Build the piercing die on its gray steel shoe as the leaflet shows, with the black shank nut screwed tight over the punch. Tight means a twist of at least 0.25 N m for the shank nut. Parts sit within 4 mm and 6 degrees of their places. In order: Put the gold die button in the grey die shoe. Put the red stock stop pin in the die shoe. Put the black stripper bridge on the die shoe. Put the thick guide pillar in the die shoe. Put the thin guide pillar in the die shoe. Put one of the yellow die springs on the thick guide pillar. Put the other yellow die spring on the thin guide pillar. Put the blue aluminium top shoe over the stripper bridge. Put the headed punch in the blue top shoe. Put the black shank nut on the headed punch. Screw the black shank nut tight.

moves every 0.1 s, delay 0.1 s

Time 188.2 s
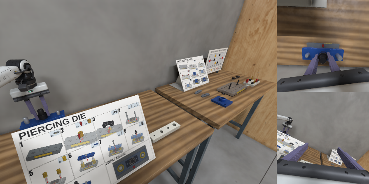C528 R561503279466507594584458534128e623562209 L373604371500600500415500448037e382545297 E528528

L500500500500519500500
hold
hold
R500498500 L500498500500500500515
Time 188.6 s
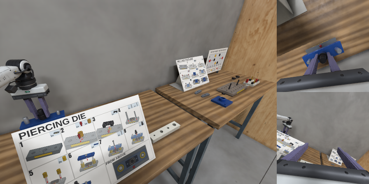C528 R561503279466507594584458534128e623562209 L373604371500600500404500471037e382545297 E528528

hold
hold
hold
hold
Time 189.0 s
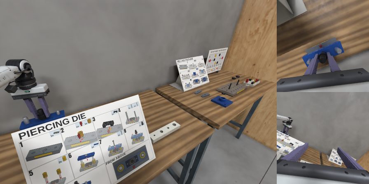C528 R561502279466507594584458534128e623561209 L373603371500600500404500472043e382545297 E528528

hold
L500500500500497500500
L500500500500479500500
L500500500500459500500
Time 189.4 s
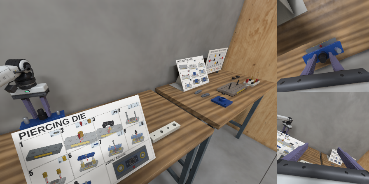C528 R561502279466507594584458534128e623562209 L373603371500600500409500459052e382545297 E528528

L500500500500450500500
L500500500500449500500
L500501500500449500500
L500501500500449500500
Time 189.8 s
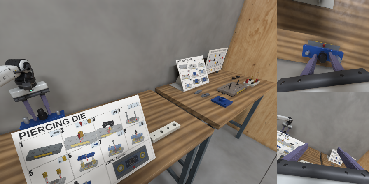C528 R561503279466507594584458534128e623562209 L373603371500600500454500411052e382545297 E528528

L500500500500450500500
L500499500500450500500
L500500500500449500500
L500500500500449500500
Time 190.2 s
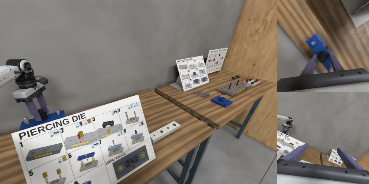C528 R561502279466507594584458534128e623562209 L373603371500600499537500407052e383545298 E528528

L500500500500449500500
L500500500501449500500
L500500500501449501500
L500500500500449500500
